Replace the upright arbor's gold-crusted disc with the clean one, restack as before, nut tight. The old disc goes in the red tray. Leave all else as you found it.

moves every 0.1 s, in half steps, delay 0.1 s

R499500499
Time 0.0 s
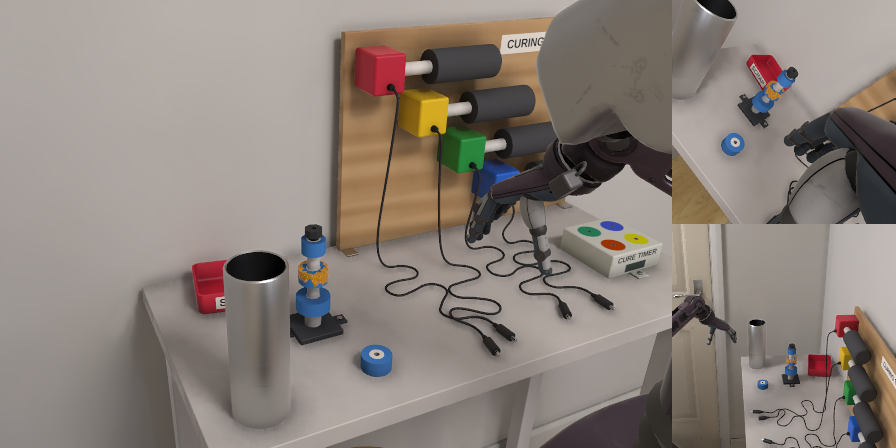C526 R554589421500600500435500576081t513490603i518589604m503590605r489590602l476588586e623574375

hold
Ri501500500r500491501l500498501
Rm501500500r500464495l502480506
Ri502500500m502500500r502446473l505455497
Rr502457456l506449473
Rl503468461
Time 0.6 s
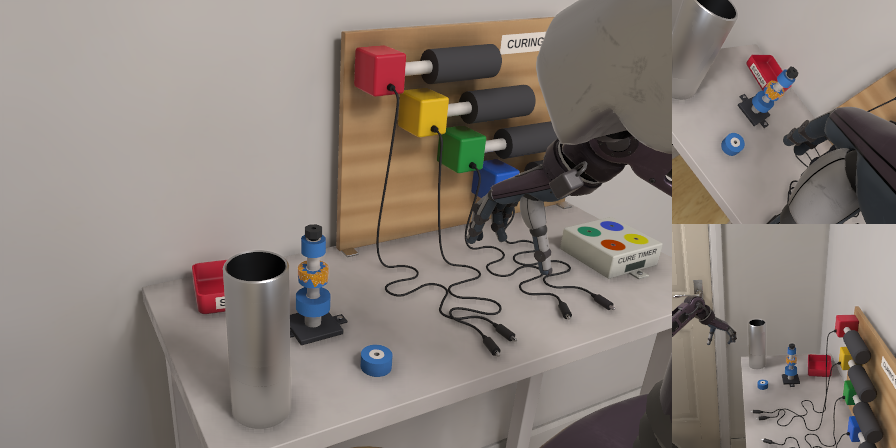C526 R554589421500600500435500576081t513490603i519589604m505590605r490542587l480553589e623574375

Rl502490471
hold
Rr500501496l501500495
R497496497
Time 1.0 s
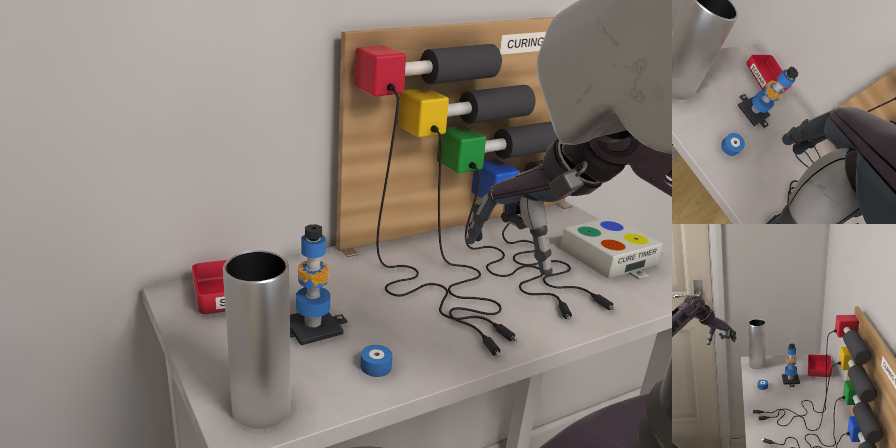C526 R554589421500600500435500576081t513489603i520589604m505590605r491533559l482532554e623574375

R497486497l500501498e500488500
R497474500r500500499l500500499e500474500
R497462500e501462499
R499452499e500458500
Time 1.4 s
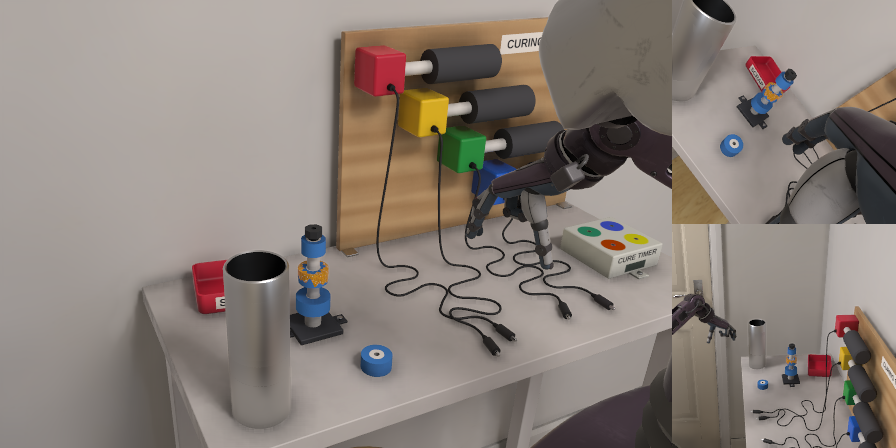C526 R554586422500600500435500576081t513489603i520589604m505590605r491534556l482533551e623569376

R497446497e499456501
R499450499e499458501
R499456499e500458500
R499458499e501458499
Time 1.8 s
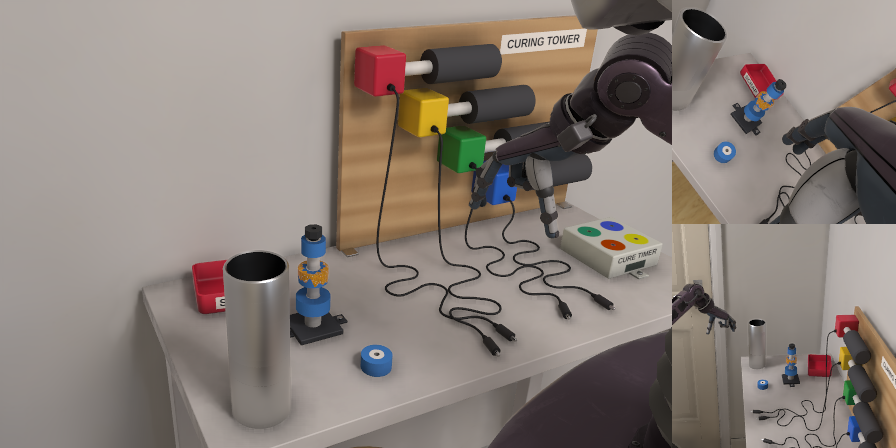C526 R554577421500600500434500576081t513489603i520589604m505590605r491534556l482533550e623562376

R499458499e501458499
R499458499e501460499
R499460499e501460499
R497458497e500460500
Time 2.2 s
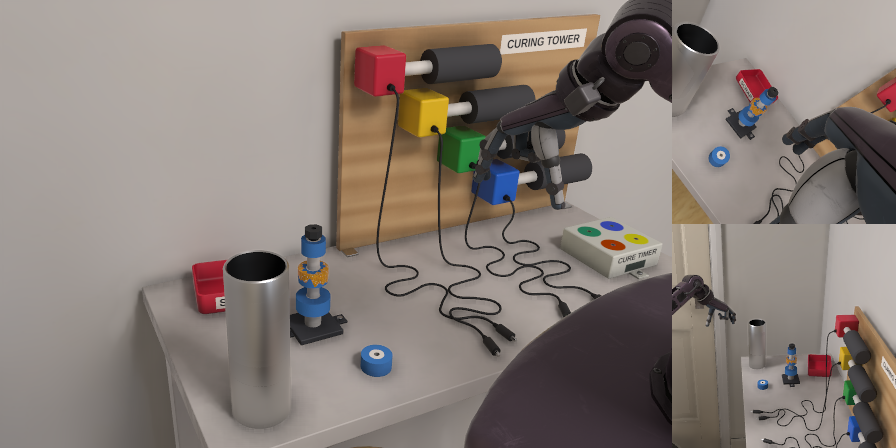C526 R554567421500600500435500576081t513489603i520589604m505590605r491534556l482533550e623551376

R497462497e501462499
R496460498e500462500
R497462500e500464500
R499464499e501466499
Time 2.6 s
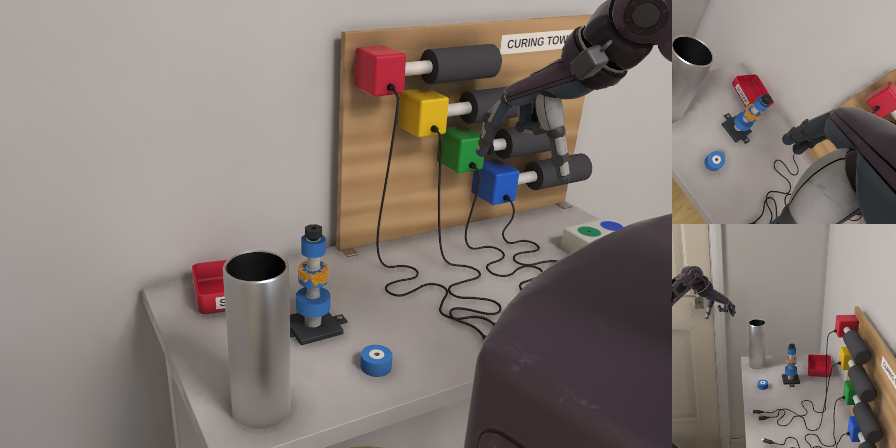C526 R554559421500600500434500576081t513489603i520589604m505590605r491534556l482533550e623543376

R499464499e501466499
R499464499e501466499
R499466499e501468499
R497466497e501466499
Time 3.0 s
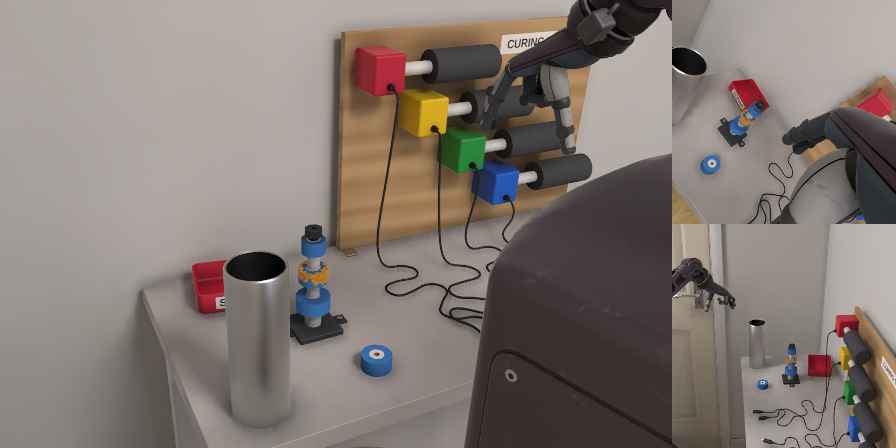C526 R554552421500600500434500576081t513489603i520589604m505590605r491534556l482533550e623536376

R497466497e501466499
R497470500e501468499
R497480500e503474495
R499492499e502486496
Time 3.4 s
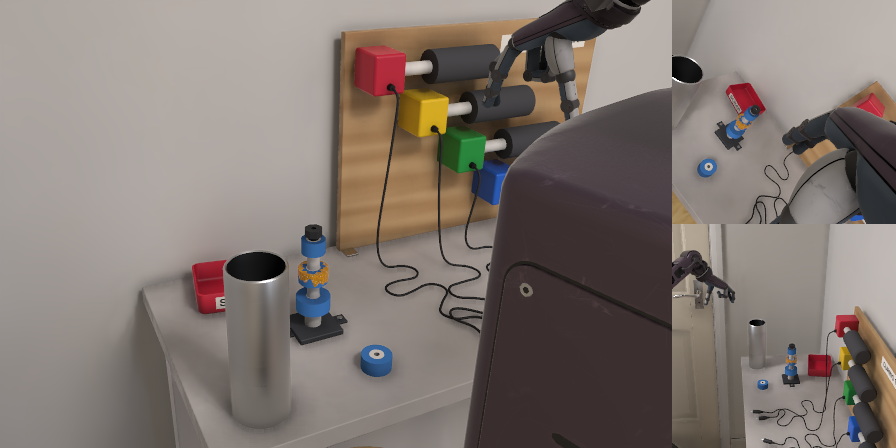C526 R554546421500600500434500576081t513489603i520589604m505590605r491534556l482533550e623531376

hold
hold
hold
hold
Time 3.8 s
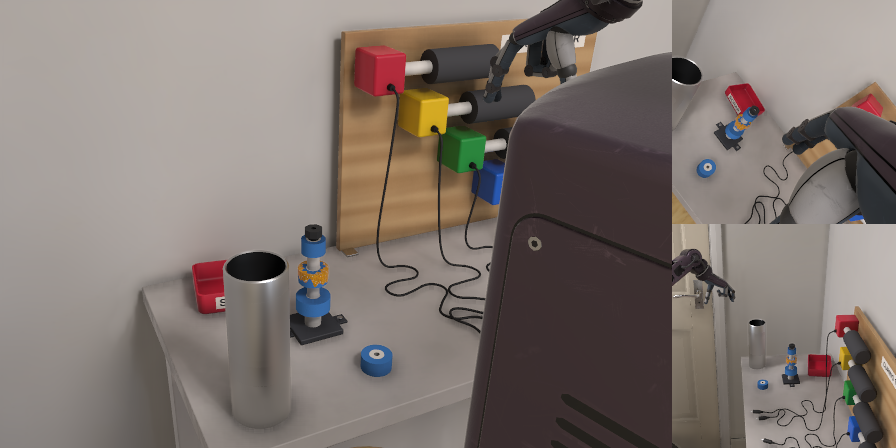C526 R554546421500600500435500576081t513489603i520589604m505590605r491534556l482533550e623529375

B500499502
B500495509
B501489520
B502482532
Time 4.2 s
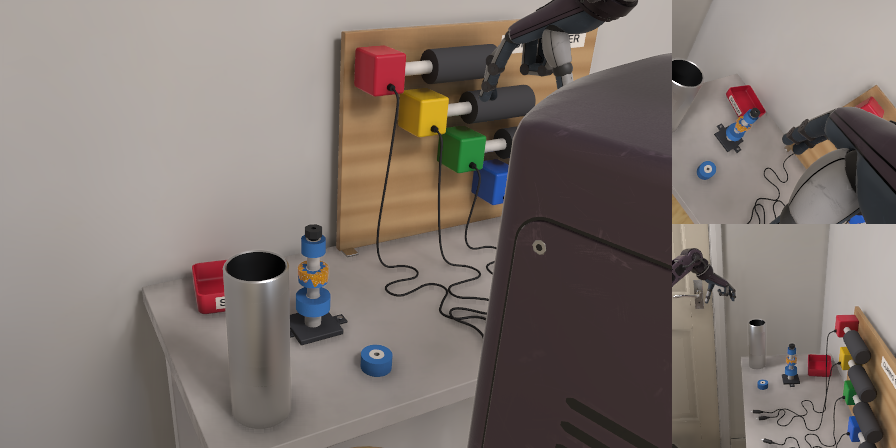C526 R552545422500600500433500574081t513489603i520589604m505590605r491534556l482533550e623529377

B503475543
B503470552
B504466560
B505463567
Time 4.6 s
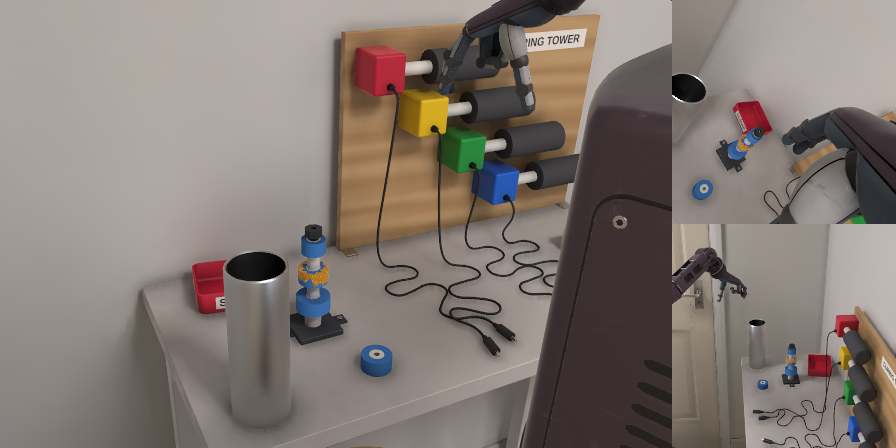C526 R542546431500600500424500565081t513489603i520589604m505590605r491534556l482533550e618530392

R493498495 B506459574
B506457577
B506455579
B507455581
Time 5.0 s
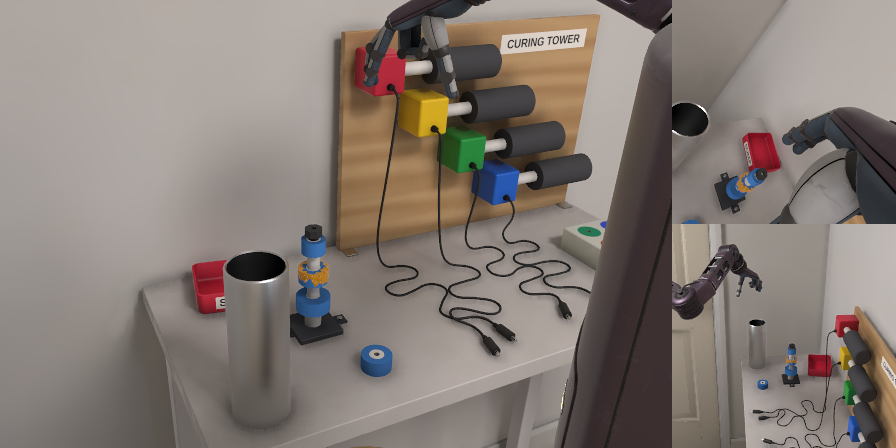C526 R521545440500600500412500547081t513489603i520589604m505590605r491534556l482533550e604529418

B507455580
B506458576
B505459573
B505463566
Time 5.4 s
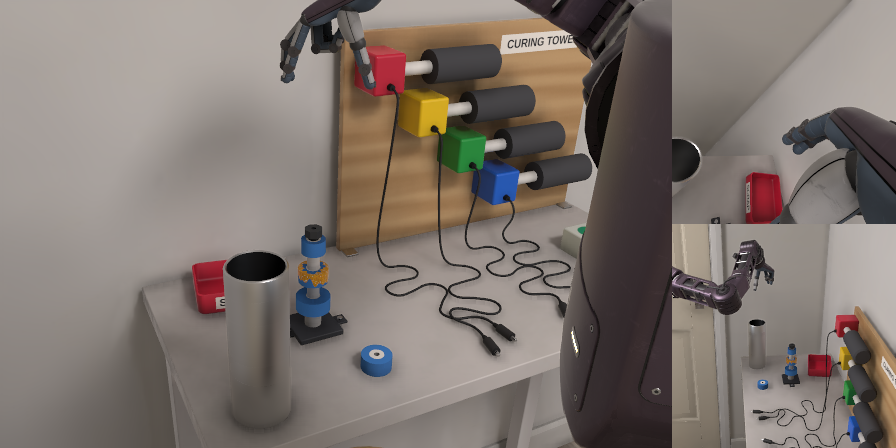C526 R495545445500600500403500522081t513489603i520589604m505590605r491534556l482533550e578529448

B504467559
B504473550
B503478540
B502483529
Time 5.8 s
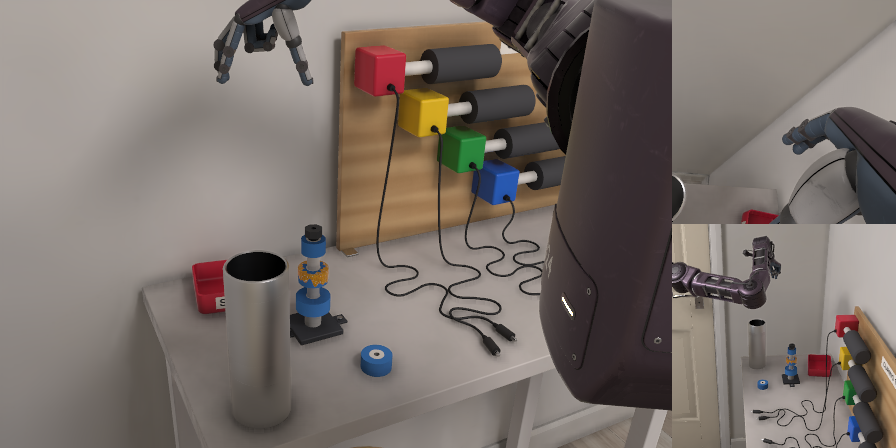C526 R479546445500600500400500507081t513489603i520589604m505590605r491534556l482533550e560529461

B500490518
hold
hold
hold
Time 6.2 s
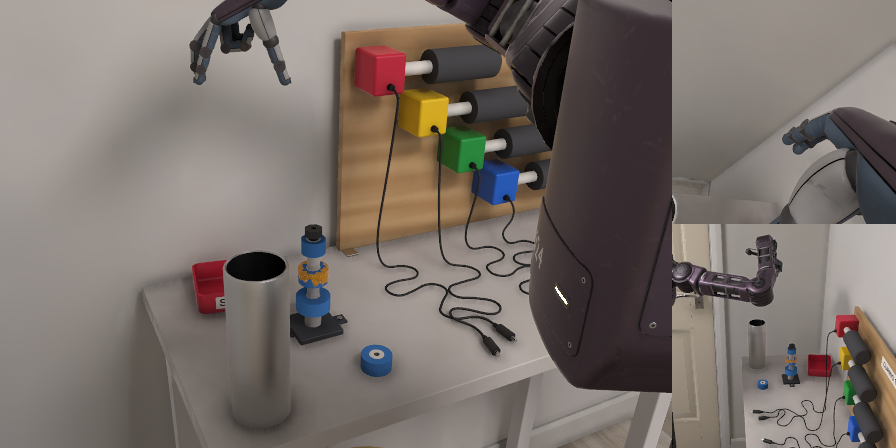C526 R476545444500600500400500504081t513489603i520589604m505590605r491534556l482533550e556529463

hold
hold
hold
hold
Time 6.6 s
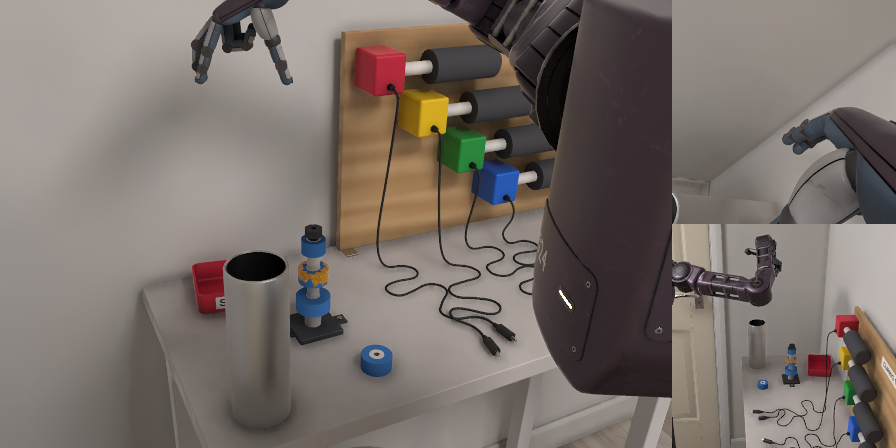C526 R476545444500600500400500504081t513489603i520589604m505590605r491534556l482533550e557529463

hold
hold
hold
R497502497
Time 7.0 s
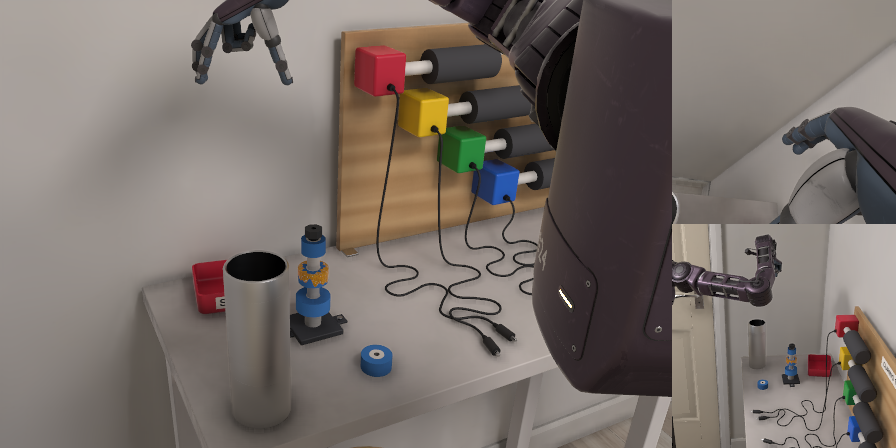C526 R476545444500600500400500504081t513489603i520589604m505590605r491534556l482533550e557529463

R492506494500502500500
R488510489499502499500
R484514485499504499500
R481518485499504499500
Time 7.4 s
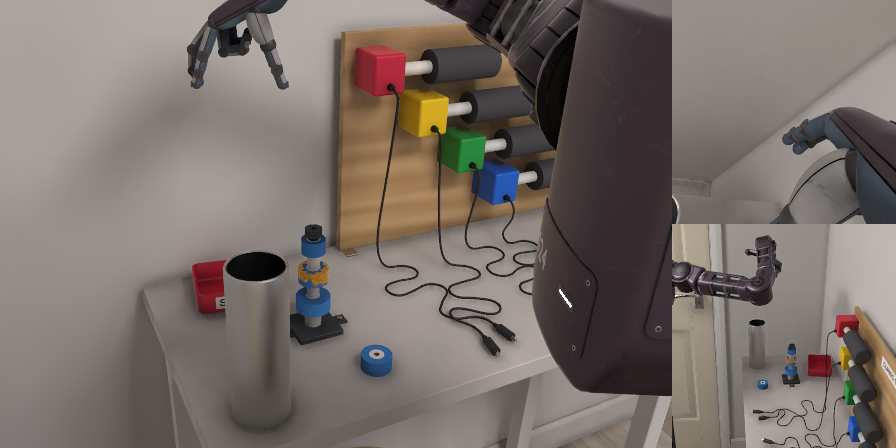C526 R474547443501600499400501506081t513489603i520589604m505590605r491534556l482533550e555528463

R478522482499506499500
R477524480499506499500
R476528479500508497500
R477530480501510499500
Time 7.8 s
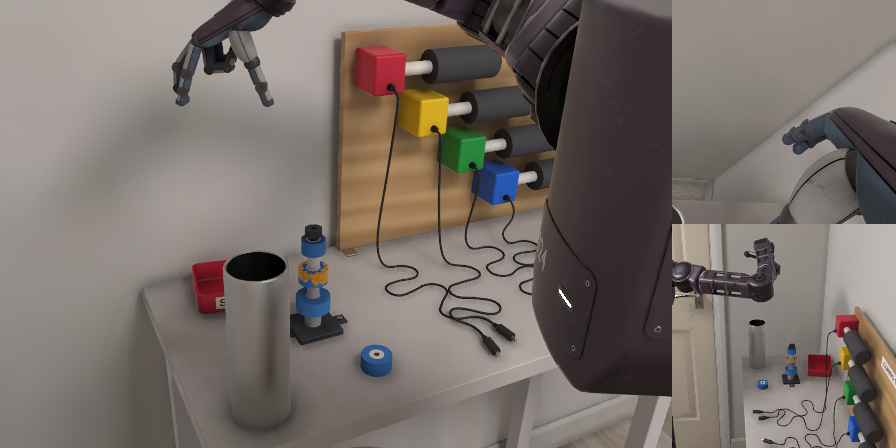C526 R470552440502600498400502509081t513489603i520589604m505590605r491534556l482533550e552527463

R477532483501510499500
R481534488501510499500e480490499
R485536492504512499500
R490536498504514499500
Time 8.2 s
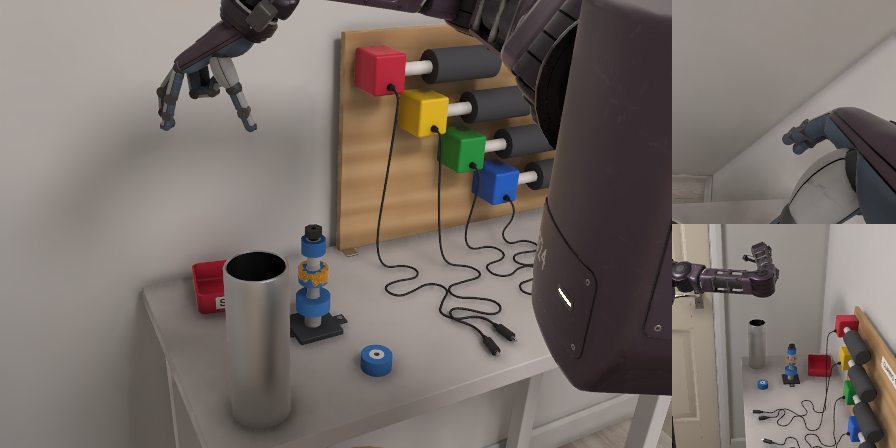C526 R465560437503600500402503518081t513489603i520589604m505590605r491534556l482533550e547524462

R494536505504516499500
R501536513506518500500
R507536523506520500500
R517534531506520500500
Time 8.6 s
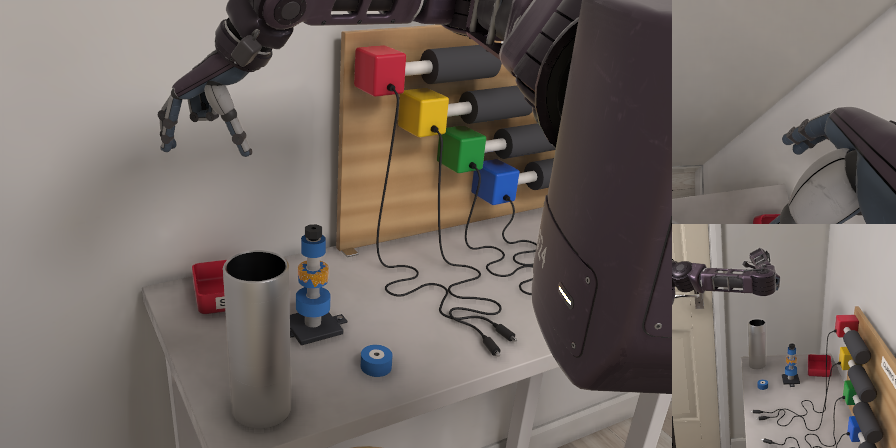C526 R464566439504600502404503528081t513489603i520589604m505590605r491534556l482533550e546524462

R522532540506522500500e525520501
R530528546506524500500e537528502
R537526550504524502500
R544524552504524502500
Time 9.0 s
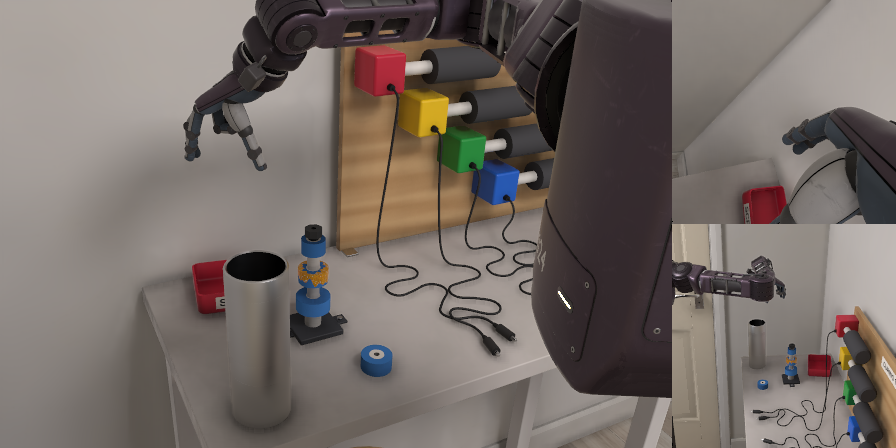C526 R469573448504600505410502543081t513489603i520589604m505590605r491534556l482533550e550528463

R549522555503526503500
R554520554500526503500
R556518551500526503500
R558518547500524503500
